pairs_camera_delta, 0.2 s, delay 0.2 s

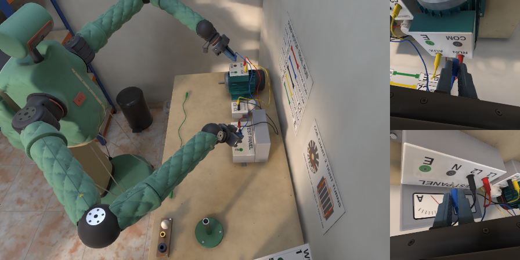R 203 26 1134, 65 5 76, -60 -57 56, 11. L 207 -389 1334, 74 59 31, 38 -76 53, 11. Base. Camera 1842, -13 -61 -78

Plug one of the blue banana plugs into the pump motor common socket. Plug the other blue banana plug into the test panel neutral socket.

R: position x=+0 y=+7 z=+8 rotation rx=+0.1 ry=+0.2 rz=-0.1 grip=-11 | L: position x=+1 y=+5 z=+7 rotation rx=-0.4 ry=+0.2 rz=-0.2 grip=-11 | base forward=+0 left=+0 turn_left=+0.0
